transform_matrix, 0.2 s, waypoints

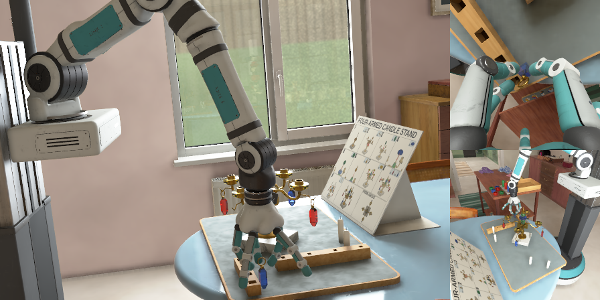R 507 -186 76, -1 11 -99, 20 -97 -11, 158, tips 0 -26 146, 23 -8 146, 69 95 129, -69 95 129, -23 -8 146. Base. Camera 434 -1369 543, 1 99 -17, 100 -3 -9
matrix: 0.980 0.199 -0.015 0.507 0.200 -0.974 0.106 -0.186 0.007 -0.107 -0.994 0.076; gripper: 0.158; thumb: 0.000 -0.026 0.146; index: 0.023 -0.008 0.146; middle: 0.069 0.095 0.129; ring: -0.069 0.095 0.129; little: -0.023 -0.008 0.146
base: 0.000 0.000 0.000

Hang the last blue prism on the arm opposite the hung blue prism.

matrix: 0.980 0.200 -0.007 0.507 0.200 -0.973 0.112 -0.184 0.016 -0.111 -0.994 0.059; middle: 0.069 0.094 0.130; ring: -0.069 0.094 0.130
